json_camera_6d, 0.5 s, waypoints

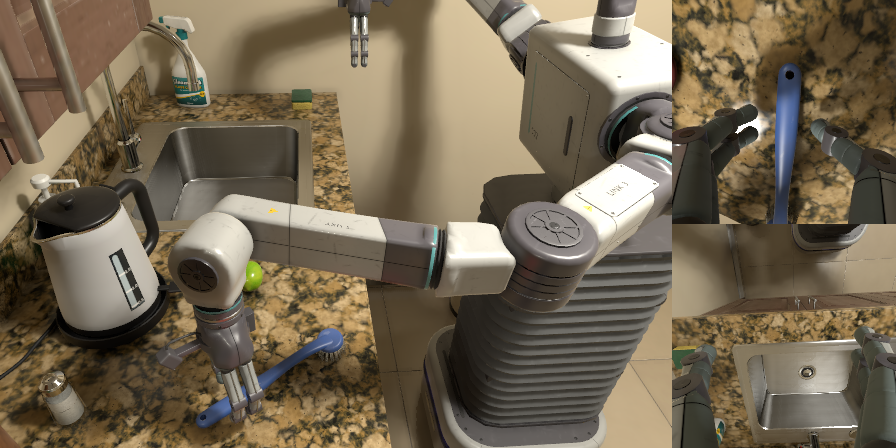R 50 -425 1174, 0 80 60, 6 60 -80, 126, tips 0 -75 146, 12 74 147, -12 74 147. L -145 233 669, -1 84 54, -57 -45 68, 50, tips 0 35 145, 12 -33 147, -12 -33 147. Camera 628, 1 -80 -60
{"right": {"position": [0.050, -0.425, 1.174], "rotation": [0.998, -0.033, 0.048, 0.058, 0.602, -0.796], "gripper": 0.126, "thumb": [0.000, -0.075, 0.146], "index": [0.012, 0.074, 0.147], "middle": [-0.012, 0.074, 0.147]}, "left": {"position": [-0.145, 0.233, 0.669], "rotation": [-0.820, 0.300, -0.487, -0.572, -0.452, 0.684], "gripper": 0.050, "thumb": [0.000, 0.035, 0.145], "index": [0.012, -0.033, 0.147], "middle": [-0.012, -0.033, 0.147]}}

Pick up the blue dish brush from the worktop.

{"right": {"position": [0.050, -0.425, 1.175], "rotation": [0.998, -0.032, 0.049, 0.058, 0.602, -0.796], "gripper": 0.126, "thumb": [0.000, -0.075, 0.146], "index": [0.012, 0.074, 0.147], "middle": [-0.012, 0.074, 0.147]}, "left": {"position": [-0.143, 0.252, 0.682], "rotation": [-0.820, 0.300, -0.488, -0.572, -0.452, 0.684], "gripper": 0.050, "thumb": [0.000, 0.034, 0.145], "index": [0.012, -0.033, 0.147], "middle": [-0.012, -0.033, 0.147]}}
